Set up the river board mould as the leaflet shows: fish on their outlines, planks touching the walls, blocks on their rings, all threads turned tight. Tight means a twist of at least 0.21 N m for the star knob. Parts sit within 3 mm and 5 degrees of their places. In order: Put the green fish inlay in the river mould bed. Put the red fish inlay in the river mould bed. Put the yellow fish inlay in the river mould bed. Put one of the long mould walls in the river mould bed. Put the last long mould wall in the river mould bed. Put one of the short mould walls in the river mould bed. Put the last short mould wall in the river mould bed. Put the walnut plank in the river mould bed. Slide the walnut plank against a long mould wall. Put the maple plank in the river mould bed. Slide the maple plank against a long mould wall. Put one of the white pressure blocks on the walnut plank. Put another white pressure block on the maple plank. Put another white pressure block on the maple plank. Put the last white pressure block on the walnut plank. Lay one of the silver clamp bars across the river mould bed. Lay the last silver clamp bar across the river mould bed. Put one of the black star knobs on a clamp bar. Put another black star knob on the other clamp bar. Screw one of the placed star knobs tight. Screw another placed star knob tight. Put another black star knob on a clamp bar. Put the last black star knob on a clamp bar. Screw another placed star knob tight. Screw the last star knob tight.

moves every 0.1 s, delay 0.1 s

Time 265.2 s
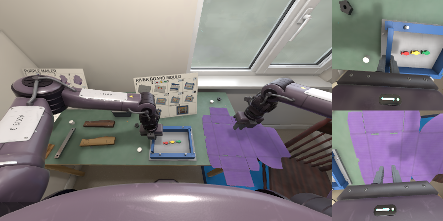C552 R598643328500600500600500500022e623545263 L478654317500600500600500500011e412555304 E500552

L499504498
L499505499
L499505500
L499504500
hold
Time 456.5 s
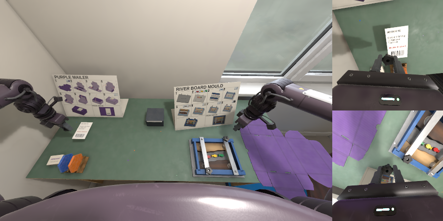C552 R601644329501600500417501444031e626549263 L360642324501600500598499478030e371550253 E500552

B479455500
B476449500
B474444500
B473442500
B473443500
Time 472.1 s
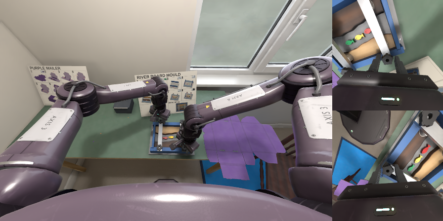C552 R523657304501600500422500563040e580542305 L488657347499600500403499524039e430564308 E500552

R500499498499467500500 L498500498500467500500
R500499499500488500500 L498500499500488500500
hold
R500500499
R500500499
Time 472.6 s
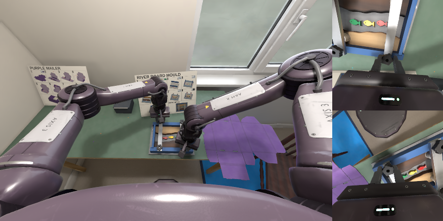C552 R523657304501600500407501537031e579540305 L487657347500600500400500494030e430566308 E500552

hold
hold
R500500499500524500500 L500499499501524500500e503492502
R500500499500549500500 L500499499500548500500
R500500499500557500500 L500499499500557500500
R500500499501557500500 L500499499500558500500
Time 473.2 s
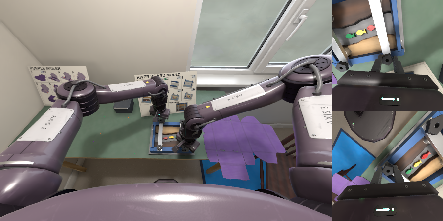C552 R523657303501600499442501582031e582544304 L488657347500600500413500550030e430562308 E500552

R499500499501557500500 L500499499500557500500e508485503
R499500499500557500500 L500499499500557500500
R499500499501558500500 L500499499500557500500
R499500499501558500500e505511499 L500499499500557500500e509484501
R499500499500557500500 L500499499500557500500
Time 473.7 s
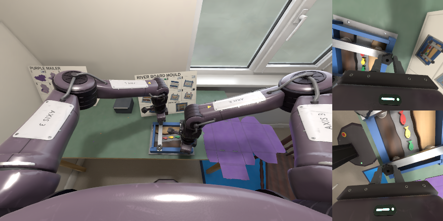C552 R522657303500600500546500589031e586551303 L488657347500600500503500600030e433553309 E500552

R500500499500557499500 L500499499500557500500
R500500500501557499500 L500499499500557500500
R500500500501557499500 L500499499500557500500
R500500500500557499500e503510498 L500499499500557501500
R500500500500557499500 L500499499500557501500e507496500
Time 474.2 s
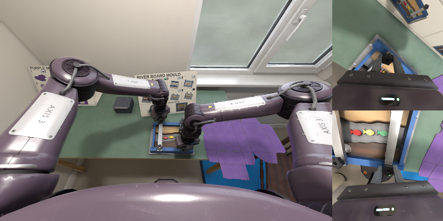C552 R522657304500600499600500501031e589558301 L488657347500600500590500544030e438545310 E500552

R500500500501557499500 L500499499500557500500e501504500
R500500500501557499500e498502500 L499499499500557500500e500507499
R500500500500557499500e497496502 L499499499500557500500e503502500
R500500500500558499500 L499499499500557501500e505499500
R501500499500558499500e499500501 L500499499500558501500e502502501
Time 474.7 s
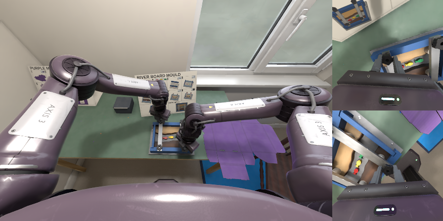C552 R522657304500600500547500412031e590561301 L488657346500600500580500441030e438545310 E500552

R501500499500557499500e499498501 L500499499500557500500e500504500
R501500499500557499500 L500499499500557500500e503500500
R501500499500557499500e498500501 L500499500500557500500e503500500
R501500499500557500500e498495502 L500499500500558500500e503502501
R501500499500557500500 L500499499500557500500e503501500
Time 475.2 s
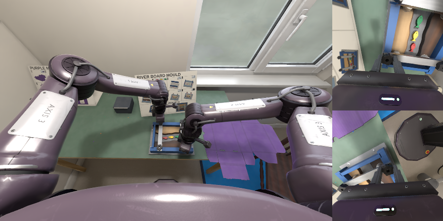C552 R523657304500600500444500417031e590560301 L488657346500600500484500401030e438545310 E500552

R500500499500557499500 L500499499500557500500
R500500499500553499500 L500499499500553501500
R500500499500533500500 L500499499500533501500
R500500499500512500500 L500499499500512500500
hold
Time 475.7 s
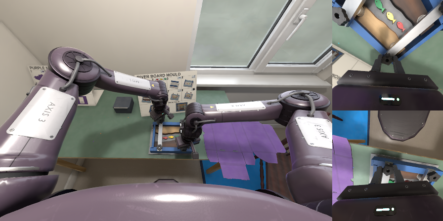C552 R523657304500600499403500476031e591563299 L488657347500600500422500437030e440541309 E500552

hold
R500500499500500500510 L500499499500499500510
R500500499500500500509 L500499499500499500509
hold
hold
hold
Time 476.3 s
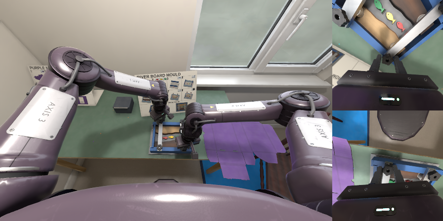C552 R523657304500600499403500476040e591564299 L488657346500600500423500437040e440541309 E500552

hold
R499499499501496500500 L499499499500496500500
R499499499500476500500e496492503 L499499499500477500500
R499499499500456500500 L500500499500456500500e493517502
R498499499500447500500 L500500499500447500500
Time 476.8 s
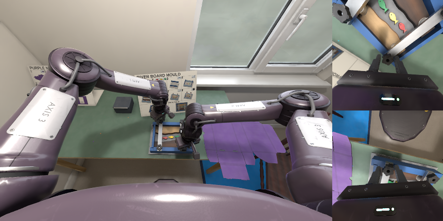C552 R523657304500600499412500453040e590561300 L488657347500600500440500420039e438544309 E500552

R499500498500445500500 L499500499500446500500
R499499499500445500500 L499499499501445500500
R500499499500445500500e495487504 L499499498501445500500
R499499499500445500500 L500499499500445500500
R499499499500445500500 L500500499500445500500
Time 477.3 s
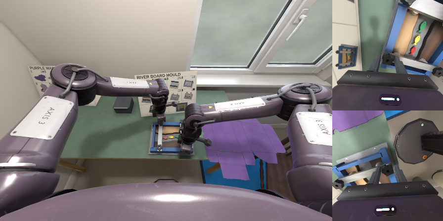C552 R523657304500600500496500400040e588556302 L488657346500600500539500408039e433553309 E500552

R500499499500445500500 L500500499500445500500
R500500499500445500500e495488504 L500499499501445500500
R499499499500445500500 L499499499501445500500
R500499499500445500500 L499500499500445500500
R500500499500445500500e493487503 L499500498500445500500
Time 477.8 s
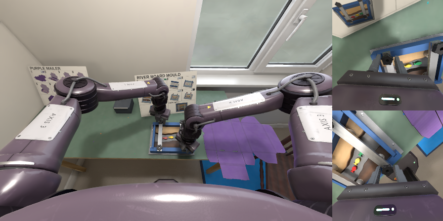C552 R523657304501600500585499447040e586551303 L488657347500600500599500488039e431562308 E500552

R499499500500445500500 L500499499500446500500e501507499
R500499499500445500500 L500499499501446500500e502503500
R500499499500445500500 L500499499501445500500e503500501
R500499499500445500500e498498500 L500499498500445500500e503500500
R500499499499445500500 L499499499500445500500e502499500
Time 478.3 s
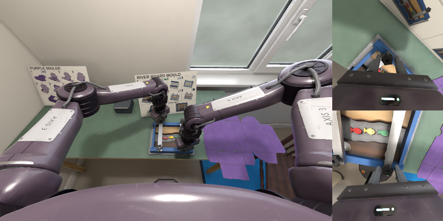C552 R523657304501600500588499547040e582544304 L488657347500600500560500580039e430564308 E500552

R500500499499446500500e502504500 L500499499500445500500e504499501
R499500499500446500500 L500499499500445500500e503502500
R499500499500445501500e501501500 L500499499500445500500e503503500
R500499499500444500500e502501499 L499500498500445500500e501501499
R500499498500445500500 L499500499501445500500e501498500
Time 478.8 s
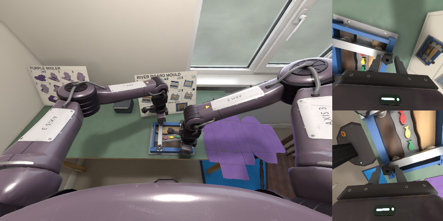C552 R523657304500600500504500600040e582545304 L488657347500600500461500592039e430564308 E500552

R500499498500449500478e500501500 L498499499500449500478
R500499499500468500500 L499498499500468500500
L499500499500489500500
hold
R500499499500500500500
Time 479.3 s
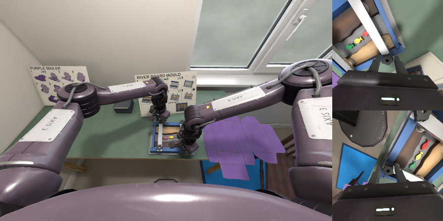C552 R523657303500600500447500585032e582545304 L487657347499600500416500554038e430565308 E500552

hold
hold
hold
R499499498500523500500 L500499499500523500500
R499499498500547500500 L500499500500547500500
R499499499500554500500 L500499500500555500500e507484503
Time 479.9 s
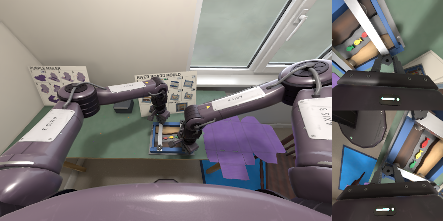C552 R523657303500600500469500595031e584547304 L488657347499600500431500573030e431563308 E500552

R499499499500555500500 L500499499500555500500
R499499499500555500500 L500499499500555500500
R499499499500555500500 L500499499500555500500
R499499500501555500500 L500499499500555500500
R499499500500555499500 L500499499500555500500e509485502
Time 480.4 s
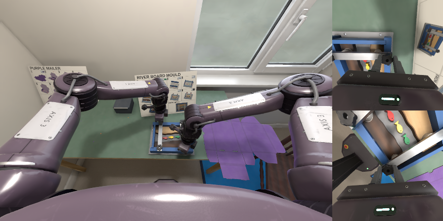C552 R522657303500600500566500575031e588555302 L488658347500600500528500596030e433555309 E500552

R499499500500555500500e501509498 L500499499500555500500
R499499500501555500500 L500499499500555500500
R500499500501555499500 L500499499500555500500
R500499500501555499500 L500499499500555501500
R500499500501555499500e501508498 L500499499500555501500e507494499
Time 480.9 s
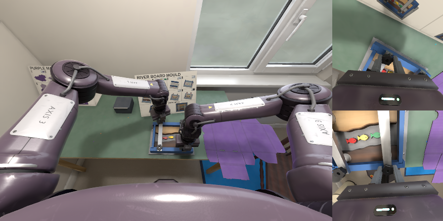C552 R522657304500600500598500480031e590561301 L488658347500600500597500523030e437546310 E500552

R500499500500555499500e498499502 L499499499500555501500e503500501
R501499500500555499500e498497502 L499499499500554501500e503502501
R501499500500555499500 L499499499500555501500e504501500
R501499500500555499500e498499501 L499499499500555501500e503501500
R501499499500555499500e497496502 L499499499500555501500e504501500
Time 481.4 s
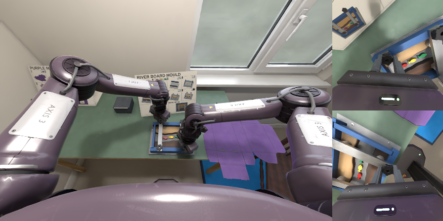C552 R522657304500600500531500405031e590561300 L488657346500600500569500427030e437545309 E500552

R501499499500555499500 L499499499500555501500e504500500
R501499499500555499500e498499501 L499499499500555500500e503501500
R501499499500555499500e498496501 L499499499500555500500e503502499
R501499498500555499500 L499499500500555501500e505499500
R501499498500555499500 L500499500500555501500
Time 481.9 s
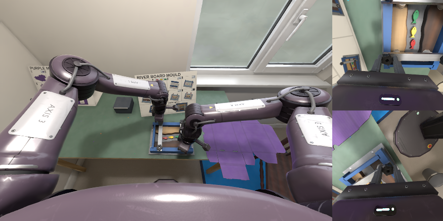C552 R523657304500600500434500425031e591562300 L488658346500600500472500404030e438545309 E500552

R501499498500551500500e502508497 L500499500500551500500
R501499498500532500500 L500499499500532500500
hold
L500499499500502500500
hold
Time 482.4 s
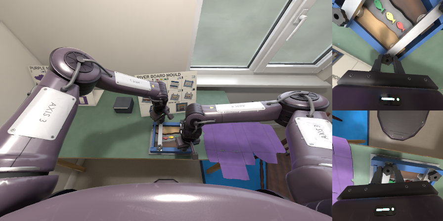C552 R523657304500600500403500476031e592564299 L488658346500600500423500437030e441541309 E500552

hold
R500499498500500500510 L500499499500500500510
R500499498500500500509 L500499499500500500509
hold
hold
hold
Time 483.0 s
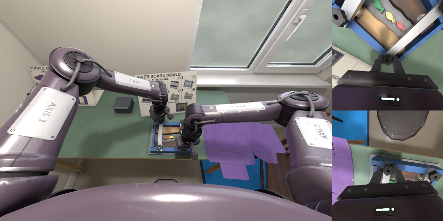C552 R523657304500600500403500476041e591564299 L488657346500600500422500437039e441541309 E500552

hold
R499500500500496500500 L499499499500496500500
R499500499500477500500 L499499499500476500500
R498499499500456500500 L500499499500456500500
R498499499500446500500e494488505 L499500499500447500500
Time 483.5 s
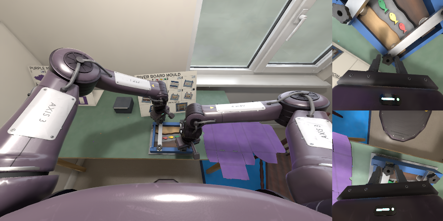C552 R523657304500600500411500454040e591563300 L488657347500600500440500420039e438544309 E500552

R499499499500445499500 L499500499500445500500
R500499499500445500500 L499499499500445500500
R500500499500445500500 L500499499501445500500
R500500499500445500500e495488504 L500499499501445501500
R499499499500445500500 L499500499500446500500
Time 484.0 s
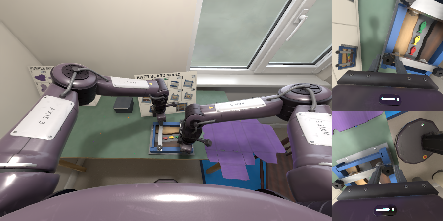C552 R523658304500600500496500400040e588557302 L488657347500600500539500408039e434553309 E500552

R499499499500445500500 L499500499500446500500
R499499498500445500500 L499499499500445500500
R499499499500445500500e492487505 L500499499501445500500
R500499499500445500500 L499499498501445500500
R500499500500445500500 L499499498500445500500
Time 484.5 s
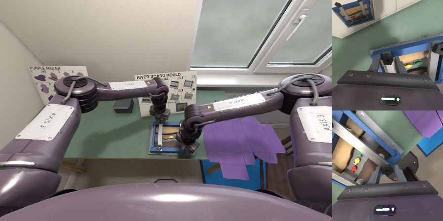C552 R522658304500600500585500447040e585550303 L488657347500600500599500488039e431561308 E500552

R500500499500445500500 L500500499500445500500
R500499499500446500500e492487503 L500500499500445500500e503505500
R500499499500445500500 L499499499500445500500e503497501
R499499499500445500500e497496501 L500498499501445500500e503499501
R500499499500445500500 L500499498500445500500e502499500
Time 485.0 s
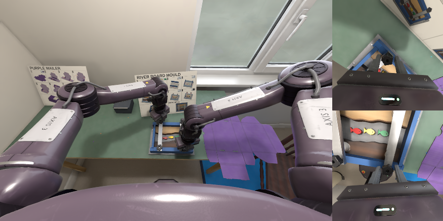C552 R523658304501600500588499547040e582545304 L488657347500600500560500580039e430564308 E500552

R500500499499445500500e500500500 L500500499500445500500e503500500
R500499499500445500500e501502500 L500499499500446500500e502499500
R500499499500445500500 L499500498500446500500
R500499499500446500500e500501500 L499499499500445500500e502502500
R499500498500445500500e502503500 L499500499500445500500e504499501
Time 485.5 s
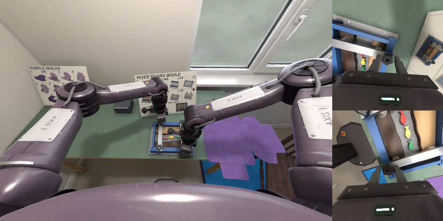C552 R523657304501600500504500600040e582544304 L488658346500600500461500592039e430564308 E500552

R500500498499449500478e503505499 L499498500501449500478e503499501
R500499499500468500500 L499499499500468500500
R500499499500489500500 L499499499500489500500
hold
hold
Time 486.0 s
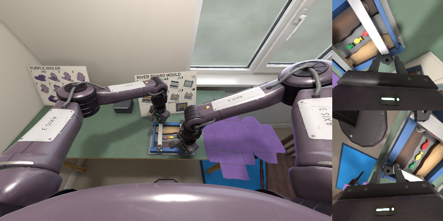C552 R523657303500600500447500585031e583545304 L488657347500600500416500554032e430564308 E500552

hold
hold
hold
R500500499500523500500 L500500499500523500500
R499500499500547500500 L500500499500546500500
R499500499500555500500 L500500499500554500500e505486502
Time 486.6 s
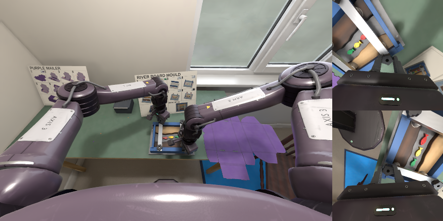C552 R523657304500600500479500598031e584548304 L488657347500600500439500579030e431562308 E500552

R499500499500555500500 L500500499500555500500
R499500499500554500500 L500500499500555500500
R499500499500555500500 L500500499500555500500
R499500499500555500500e503510498 L500500499500555500500e510485503
R499500500500555500500 L500500499500555500500
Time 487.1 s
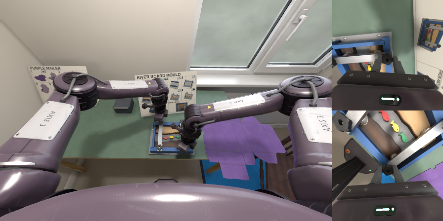C552 R522658304500600500574500568031e587555303 L488658347500600500538500592030e433554309 E500552

R500500500500555499500 L500500499500555501500
R500500500500555499500 L500500499500555501500
R500500500500555499500 L500500499500555501500
R500500500501555499500e503510498 L500500499500555501500
R500500500501555499500e500504500 L499500499500555500500e507493500
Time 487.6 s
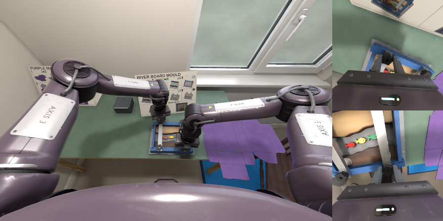C552 R522658304500600500595500470031e590561301 L488658347500600500599500513030e438546310 E500552

R500500500500555499500e497498502 L499500499500555500500e502501500
R500500499500555499500 L499500499500555501500e503503500
R501500499500555499500e500502500 L500500499500555501500e501503501
R501500499500555499500e498496502 L500500500500555500500e501503501
R501500499500556499500 L500500500500555500500e504500500
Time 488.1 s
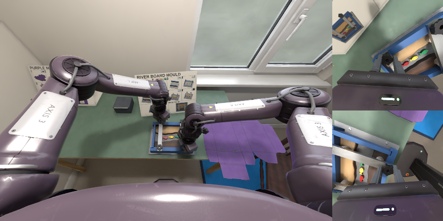C552 R522658304500600500522500402031e590561301 L488658346500600500561500421030e437546310 E500552

R501500499500555499500e500503500 L500500500500555500500e504500500
R501500499500555500500e498498501 L500500500500556500500e503502501
R501500499500555500500 L500500500500555501500e501503501
R500500499500555499500 L500500500500555501500
R500500499500555499500e501508499 L500500499500555500500
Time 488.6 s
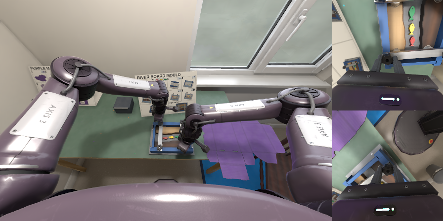C552 R523658304501600500426500433031e591563300 L488658346500600500462500408030e438545310 E500552

R500500499500551500500 L500500499500551500500
R500500499500532500500 L500499499500532500500
L500499499500511500500
R500500499501502500500
hold
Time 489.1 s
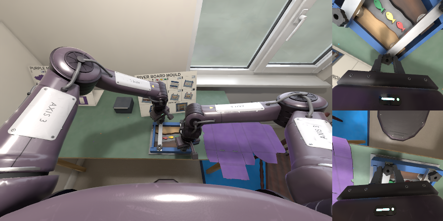C552 R523658304500600500403500476031e591565299 L488658346500600500422500437030e441541309 E500552

hold
R500500499500500500510 L500499499500500500510
R500500499500500500509 L500499499500500500509
hold
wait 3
R499499499500496500500 L499500499500496500500
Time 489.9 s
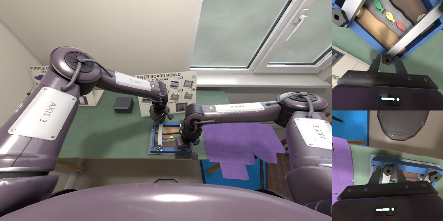C552 R523658304500600500403500476040e591565299 L488658346500600500422500437039e441541309 E500552

R499499499500476500500 L500500499500477500500
R498499499500456500500e496492504 L500499499500456500500
R498499499500447500500 L499499499500446500500
R499499499500445500500e496489504 L499500499500445500500
R500499499500445500500 L499500499500445500500
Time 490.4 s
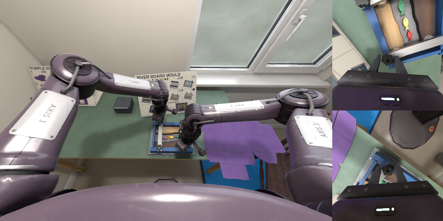C552 R523658304500600499438500421040e590561301 L488658346500600500478500402039e437548309 E500552

R499499499500445500500 L500499499501446500500
R499500499500445500500e495490504 L499499499501445500500
R500500499500445500500 L499499499500445500500
R500499499500445500500e495489503 L499500499500445500500
R499499499500445500500 L500500499500445500500
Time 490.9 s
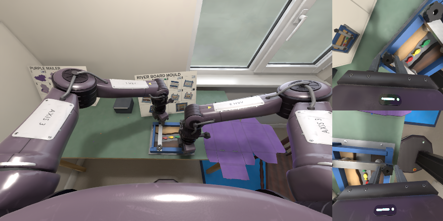C552 R523658304501600500537500407040e587555302 L488658347500600500573500432039e432556309 E500552

R499499499500445500500e493487504 L500500499500445500500
R500499499500445500500 L500499499501445500500
R500499499500445500500 L499499499501446500500
R500499499499445500500e492489503 L499499499500446500500
R500499499499445500500 L500500498500445500500e503505500
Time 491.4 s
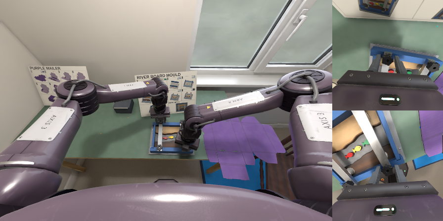C552 R523658304501600500599499486040e584548304 L488658347500600500596500529039e430564308 E500552

R499499500500445501500 L500500498500445500500e503501500
R500500499500445501500e496493501 L500499499500445500500e503500500
R500500499500445500500e498499501 L499499499500445500500e503499501
R500499499500445500500e500503500 L500499499500445500500e502500500
R499499499500445500500e501501500 L500499498500445500500e502499500
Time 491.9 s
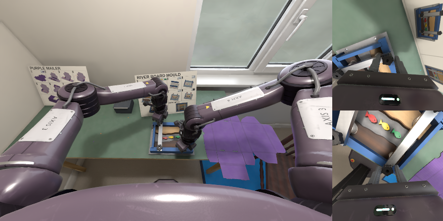C552 R523658304501600500562500579040e582545304 L488658347500600500523500597039e430564308 E500552

R500500499500445500500 L499499498500445500500
R500500499500445500500e500501500 L500499499500445500500e503502500
R499499498500446500500 L498500500500445500500e504499501
R500499498500449500478e502503499 L499499500501449500478e503498501
R500499499500468500500 L499499499500468500500
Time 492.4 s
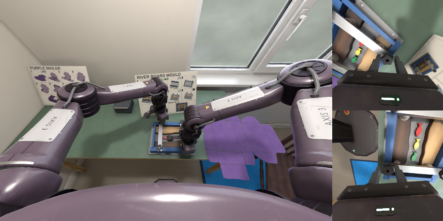C552 R523658304501600500464500593040e582545305 L488658347500600500428500569039e430564308 E500552

R501500498499489500500
R500499499
R500499499500500500500
hold
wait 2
R500499499500523500500 L499500499500522500500
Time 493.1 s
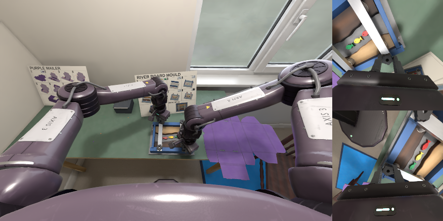C552 R523658303500600500447500585031e582545304 L488658347500600500416500554030e430564308 E500552

R499499499500547500500 L499500499500544500500
R499499499500555500500 L500500499500552500500e506485502
R499499499500555500500 L499500499500553500500
R499499499500555499500 L499500499500553500500
R499499499500555499500 L499500499500553500500
